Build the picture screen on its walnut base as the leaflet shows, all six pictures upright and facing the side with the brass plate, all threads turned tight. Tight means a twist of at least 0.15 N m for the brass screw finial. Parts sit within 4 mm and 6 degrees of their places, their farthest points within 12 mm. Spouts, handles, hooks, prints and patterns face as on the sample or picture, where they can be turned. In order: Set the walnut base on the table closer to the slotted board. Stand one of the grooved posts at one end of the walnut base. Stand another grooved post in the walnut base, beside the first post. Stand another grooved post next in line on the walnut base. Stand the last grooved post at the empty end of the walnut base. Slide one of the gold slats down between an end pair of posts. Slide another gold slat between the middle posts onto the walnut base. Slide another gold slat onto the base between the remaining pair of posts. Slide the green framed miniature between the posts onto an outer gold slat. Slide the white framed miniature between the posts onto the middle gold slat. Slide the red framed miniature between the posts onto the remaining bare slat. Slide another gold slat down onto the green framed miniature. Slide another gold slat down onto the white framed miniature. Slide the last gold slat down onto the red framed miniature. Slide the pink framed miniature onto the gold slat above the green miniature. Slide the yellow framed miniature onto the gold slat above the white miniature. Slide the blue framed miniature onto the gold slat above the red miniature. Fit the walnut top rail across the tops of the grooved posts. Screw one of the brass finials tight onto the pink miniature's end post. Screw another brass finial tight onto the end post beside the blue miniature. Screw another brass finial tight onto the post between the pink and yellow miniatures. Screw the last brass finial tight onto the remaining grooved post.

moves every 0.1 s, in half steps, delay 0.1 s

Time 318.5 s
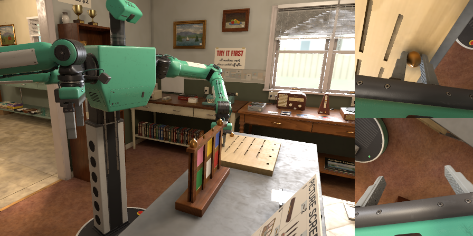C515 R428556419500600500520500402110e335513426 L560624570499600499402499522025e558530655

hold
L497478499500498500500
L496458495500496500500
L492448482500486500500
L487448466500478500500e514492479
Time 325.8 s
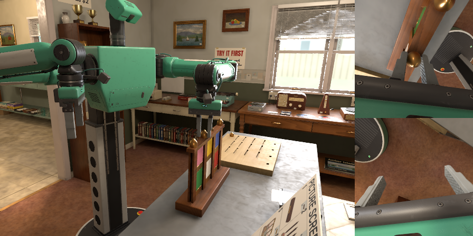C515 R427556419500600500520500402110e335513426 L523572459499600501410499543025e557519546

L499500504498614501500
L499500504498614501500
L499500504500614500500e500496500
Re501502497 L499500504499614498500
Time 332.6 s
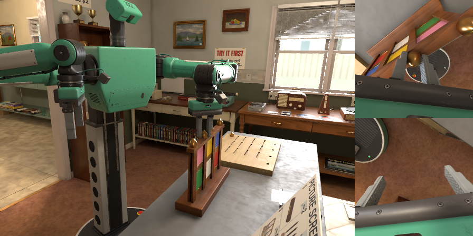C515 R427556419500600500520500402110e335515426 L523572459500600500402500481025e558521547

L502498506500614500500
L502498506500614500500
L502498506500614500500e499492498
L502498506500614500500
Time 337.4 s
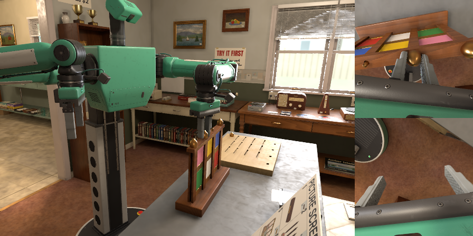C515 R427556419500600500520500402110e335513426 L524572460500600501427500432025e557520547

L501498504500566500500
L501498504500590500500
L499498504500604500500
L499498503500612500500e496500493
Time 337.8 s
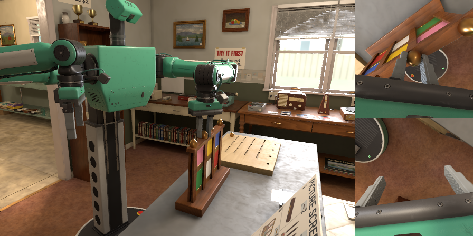C515 R427556419500600500520500402110e335513426 L524572460500600500401500486025e558521547

L499498503500614500500
L499498503500614500500e496498495
Re503504497 L499498504500614500500
L501498504500614500500e499494498
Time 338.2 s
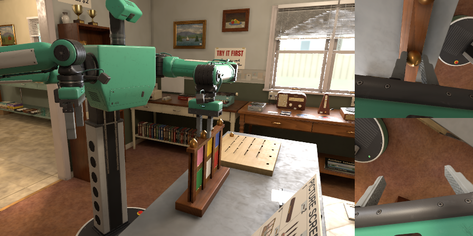C515 R427556419500600500520500402110e335513426 L524572460500600500417500556025e558520547

Re503508497 L501498504500614500500
L501498502500614500500
L499498504500614500500
L499498504500616500500
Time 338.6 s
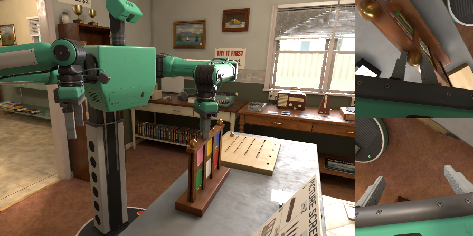C515 R427556419500600500520500402110e335514426 L524572459500600500485500599025e558519547

L499498504500616500500
L499498504500614500500
L499498504500614500500e499494498
Re504496499 L499498504500614500500
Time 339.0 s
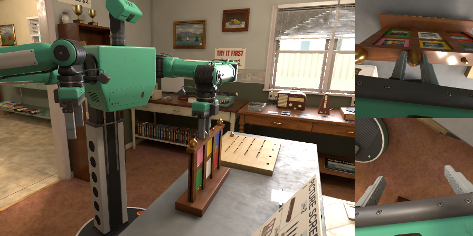C515 R427556419500600500520500402110e335514426 L524573460500600500571500570025e558520547

L499498504500612500500
L499498504500602500500
L501498504500584500500
L501498504500550500500
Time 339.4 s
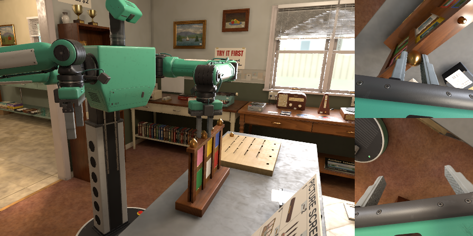C515 R427556419500600500520500402110e335513426 L523573459500600500600500504025e558519547

hold
hold
hold
L502498506500500500510
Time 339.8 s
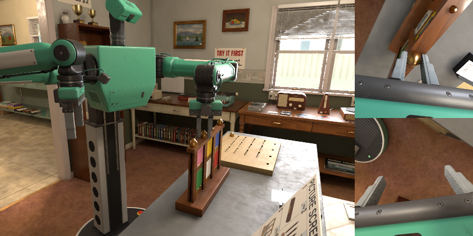C515 R427556419500600500520500402110e335513426 L523573459499600500600501497025e558519547

L502498506500500500509
L499498504
hold
L499498503500484500500
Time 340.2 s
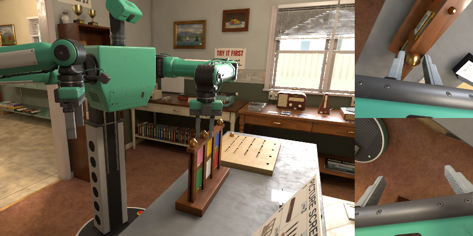C515 R428556419500600500520500402110e335513426 L524573460499600500600501496034e558519547

L499498503500454500500
L499498503500424500500
L501498504500402500500e499498498
L501498504500392500500
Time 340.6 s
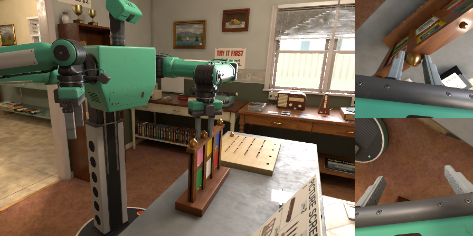C515 R427556419500600500520500402110e335513426 L523573460500600500594500535034e558520547

L501498504500388500500
L499496503500386500500
L499500504500386500500e497500497
Re503494497 L499498503500386500500
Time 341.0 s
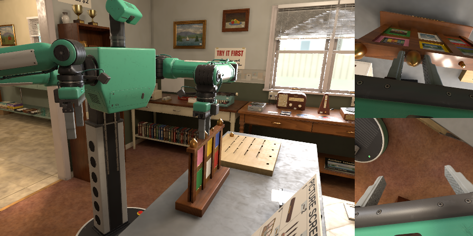C515 R427556419500600500520500402110e335513426 L524573460500600500528500596034e558520547

L499498503500386500500
L499502504500384500500e496506493
Re504496499 L501496502500386500500
L501498504500386500500e499496498
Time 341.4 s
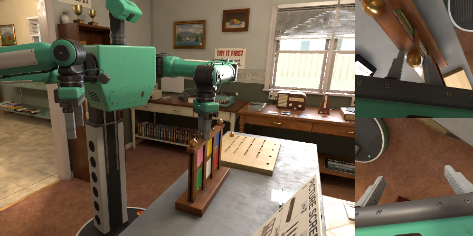C515 R427556419500600500520500402110e335513426 L524572460500600500457500590034e558520547

Re503508497 L499500504500386500500
L501494502500386500500
L499496503501386502500
L499500504501386502500
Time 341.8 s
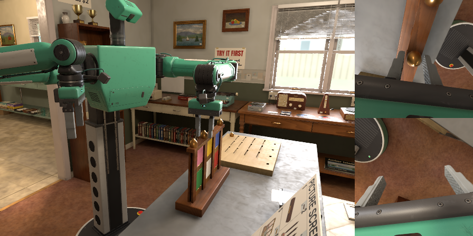C515 R427556419500600500520500402110e335514426 L524573460500600501402499518034e558520547

L499498504500386500500
L499498504500386500500
L501498502500386500500e496504495
L501498502500386500500
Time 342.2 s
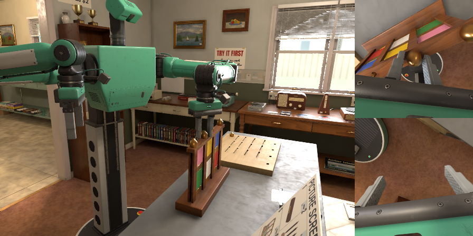C515 R427556419500600500520500402110e335513426 L524572460499600501420500440034e558521547

L499500503500386500500e499500496
Re503510497 L499500504500394500500
L501496504500410500500
L499494503500438500500
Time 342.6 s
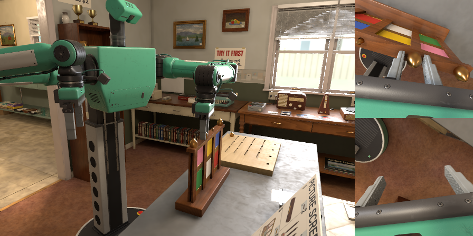C515 R427556419500600500520500402110e335515426 L524572460500600501477500403034e558521547

L499502504500470500500
hold
hold
L499498503500502500466
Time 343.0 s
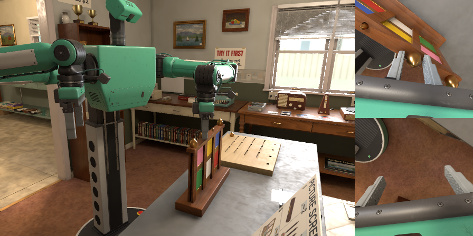C515 R427556419500600500520500402110e335514426 L524573460500600501497501400034e558521547

hold
hold
hold
L499498504498512501500
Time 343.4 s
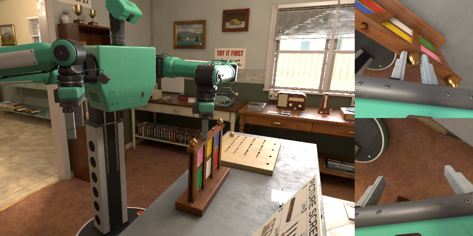C515 R427556419500600500520500402110e335514426 L524573460500600501497501400025e557521547

L499498504498536501500
L501498504500564500500
L501498504500590500500
L501498504500604500500
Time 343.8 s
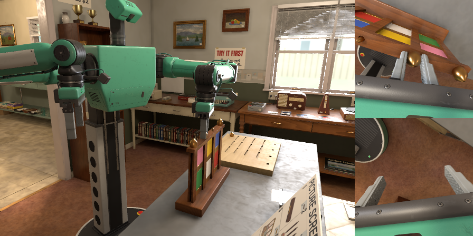C515 R427556419500600500520500402110e335514426 L524573460499600500464500407025e558521547

L499498504500608500500e496496495
Re504498499 L499498504500608500500
L499498504500608500500e499494498
Re505510496 L499498504500608500500
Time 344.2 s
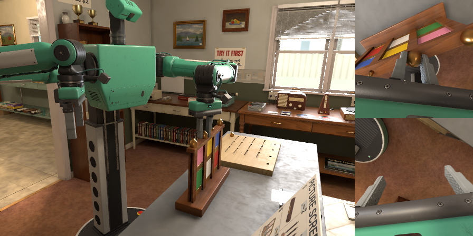C515 R427557419500600500520500402110e335514426 L523573460500600500405500469025e558521547

L501498504500608500500
L501498504500610500500
L501498504500610500500
L501498504500608500500
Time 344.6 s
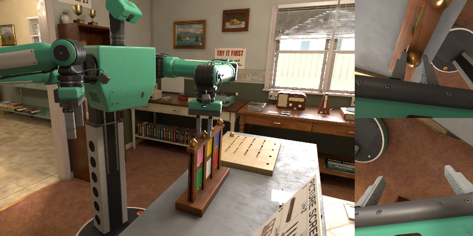C515 R427556419500600500520500402110e335514426 L524573460500600500412500547025e558520547

L501498504500608500500
L499498504500610500500e499494498
Re504496499 L499498504500610500500
L501498504500610500500
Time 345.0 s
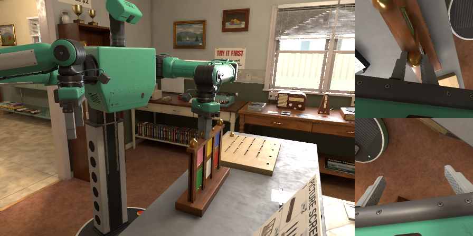C515 R427557419500600500520500402110e335515426 L524573460500600500462500592025e558520547

L501498504500610500500
L499498504500600500500
L499498504500582500500
L499498504500564500500
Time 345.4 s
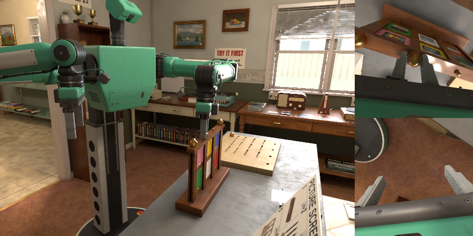C515 R427556419500600500520500402110e335513426 L524573460500600500535500594025e558519547

L499498504500550500500
L499498504500538500500
L499498504500530500500
L501498504500526500500
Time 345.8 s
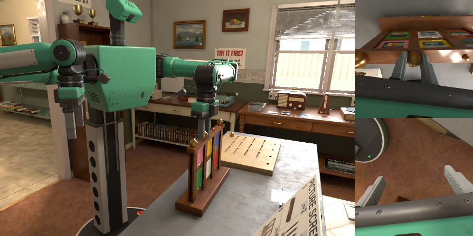C515 R427556419500600500520500402110e335513426 L524573460500600500566500575025e558520547

L501498504500524500500
L499498504500522500500
L499498504500522500500
L501498504500520500500
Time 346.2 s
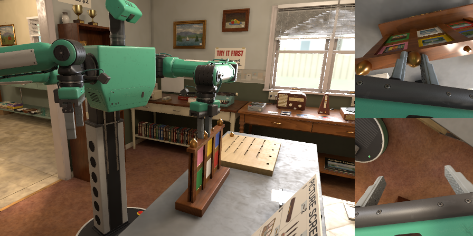C515 R427556419500600500520500402110e335513426 L523573460500600500576500565025e558520547

L501498504500516500500
L501498504500510500500
L501498504500508500500
L501498504500508500500
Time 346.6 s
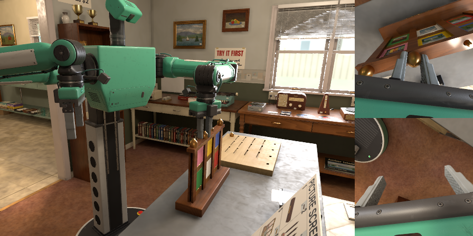C515 R427556419500600500520500402110e335513426 L524573460499600500582500557025e558520547

L499498504500508500500
L499498504500510500500e499492498
Re501502497 L499498504500516500500
L501498504500522500500e496502495
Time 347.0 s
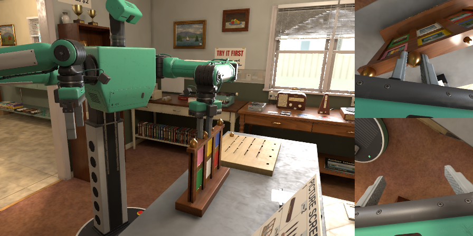C515 R427556419500600500520500402110e335514426 L523573460499600500587500549025e558519547

Re504490499 L501498502498524501500
L499498504497524499500e500502500
L499498504499522498500
L501498504500522500500
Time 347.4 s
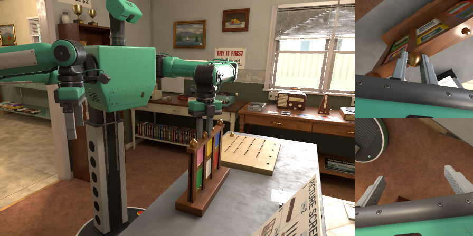C515 R427556419500600500520500402110e335513426 L524573460500600500594500535024e558520547

L501498502500524500500
L501498502500524500500
L499498504500524500500
L499498504500520500500
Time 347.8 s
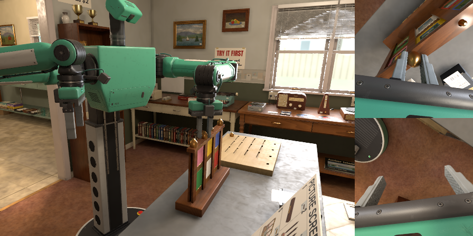C515 R427556419500600500520500402110e335514426 L524573460500600500598500518024e558519547

L499498504500516500500
L499498504500512500500
L499498503500510500500
L499498504500498500500
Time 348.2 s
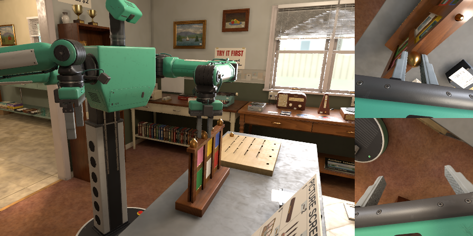C515 R427556419500600500520500402110e335514426 L524573460499600500599501511024e558520547

hold
hold
hold
hold
L501498502500514500500
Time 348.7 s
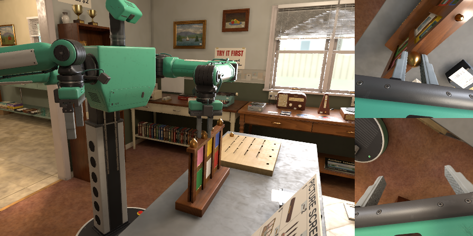C515 R427556419500600500520500402110e335514426 L524573460500600500599500511024e558520547

L501498502500528500500
L499498503500524500500
L499498504500512500514
hold
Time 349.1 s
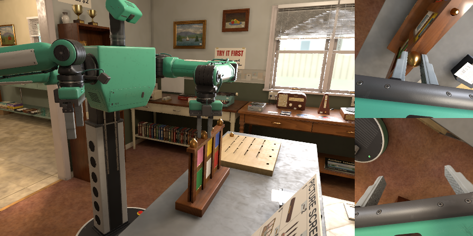C515 R427556419500600500520500402110e335514426 L524573460500600500600500499036e558520547

hold
hold
L501494502
L501478502
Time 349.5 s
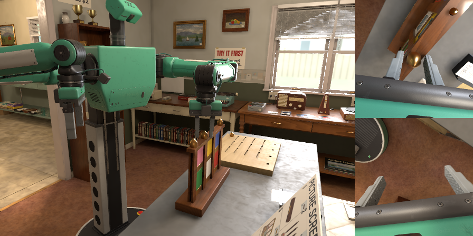C515 R427556419500600500520500402110e335514426 L524573460500600500600500498038e558520547

L501460504498498501504
L504450513498494501500
L508452527500488500500
L515468541500482500500e517484528
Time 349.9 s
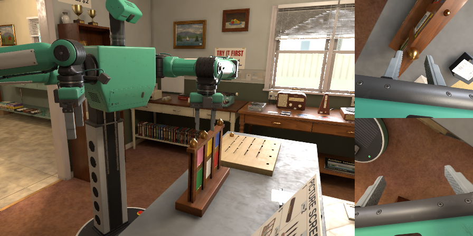C515 R427556419500600500520500402110e335514426 L524565461499600500600501501042e558517548

L521484552500476500500e523488541
L526494563500468500500
L527498573500464500500
L528498577501462502500
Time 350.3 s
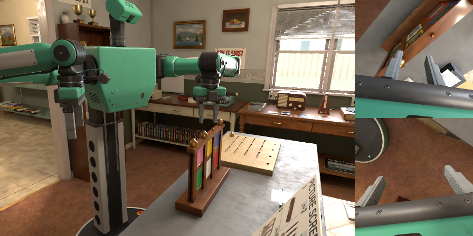C515 R428556419500600500520500402110e335514426 L530562474500600500597500524042e565514561

L531498578501462502500
L530498576500462500500e524496570
L530498576500462500500
L528498577500462500500
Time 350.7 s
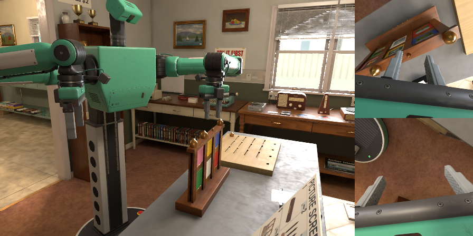C515 R428556419500600500520500402110e335514426 L535562488500600499588501547042e570515573

L529500579503460501500
L530498576503462501500
L530498576500462500500
L530498576500462500500
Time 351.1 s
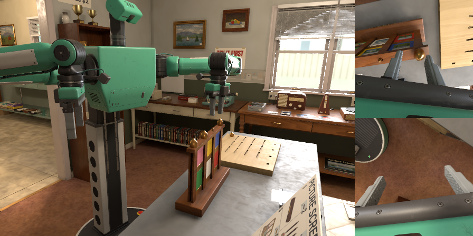C515 R427556419500600500520500402110e335514426 L542562506499600499569501572042e574515594

L531500578500462500500e502500579
L530506576500462500500e498496582
L528514577500462500500
L528524577501462502500
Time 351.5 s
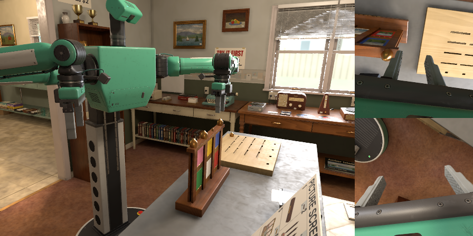C515 R427556419500600500520500402110e335514426 L549564522499600499546501589042e573515612

L531534578503462501500
L531540578502462499500
L530542576500462500500
L530540576500462500500
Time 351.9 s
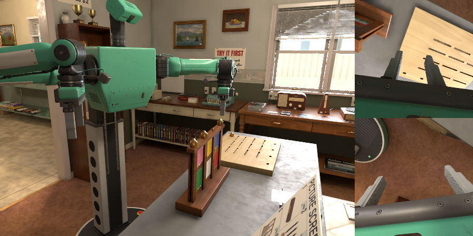C515 R428556419500600500520500402110e335514426 L555572537499600499519501598042e570519630

L528540577500462500500
L528540577500462500500e469502575
L528540577500462500500
L530540576502462499500
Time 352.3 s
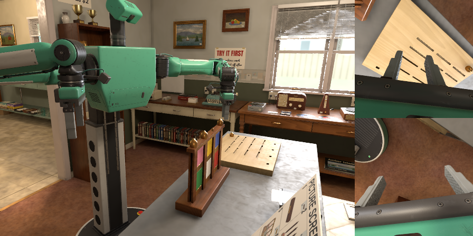C515 R428556419500600500520500402110e335513426 L562580553499600499491501600042e563520647

L528540575502462499500
L530538575500462500500
L528540577500462500500
L529540579500462500500
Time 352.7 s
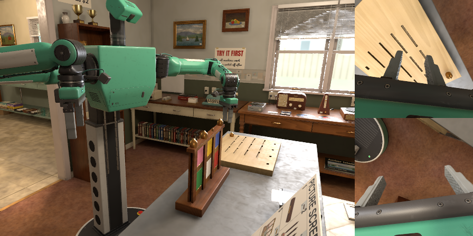C515 R428556419500600500520500402110e335513426 L567588567499600499467501594042e557521658

L528540577500462500500
L528540575500462500500
L528540577502462499500
L528538577502462499500
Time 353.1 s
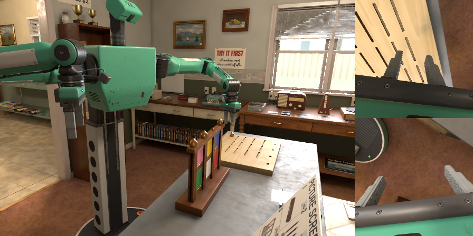C515 R428556419500600500520500402110e335513426 L574598585499600499439500579042e546519671

L530540576500462500500
L528540575500462500500
L528538575499462498500
L527536571499464498500e479496519
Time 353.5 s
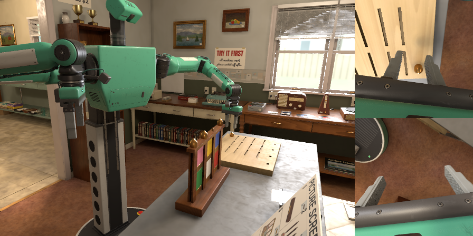C515 R428556419500600500520500402110e335513426 L580606599499600499421500562042e541517676

L525534568500466500500e484498516
L520530557500472500500e488498510
L517522547502476499500e494498506
L510516532502484499500e495500506
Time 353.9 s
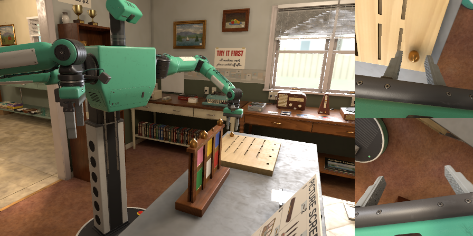C515 R428556419500600500520500402110e335514426 L585613612499600499409500542042e537516679

L507510521500490500500
hold
L499500504500498500500
hold
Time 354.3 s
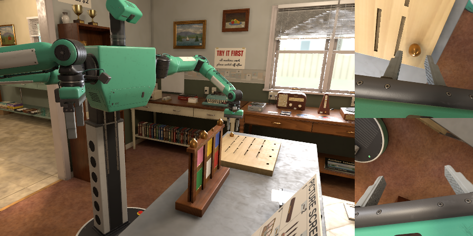C515 R428556419500600500520500402110e335514426 L587615615499600499406499535042e536516680

hold
hold
hold
L497498499
L495498497
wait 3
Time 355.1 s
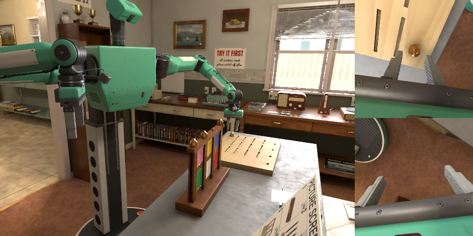C515 R428556419500600500520500402110e335514426 L586615615499600499406500535042e536516680

L496512501
L496528501
L496534501
L498530501
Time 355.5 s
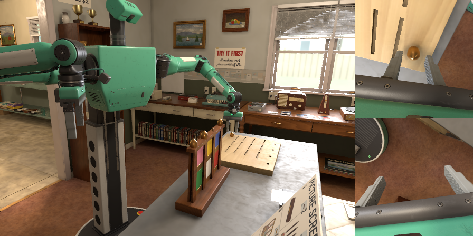C515 R428556419500600500520500402110e335514426 L586620615499600499406500535042e538517679

L498524501
L498516501
L498508501
hold
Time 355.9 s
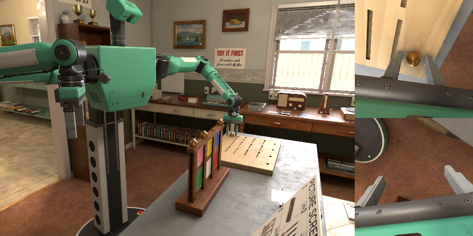C515 R428556419500600500520500402110e335514426 L586624615499600499406499535042e539517677

hold
L498498501499500498460
L498498501499500498460
L498498501500500500469
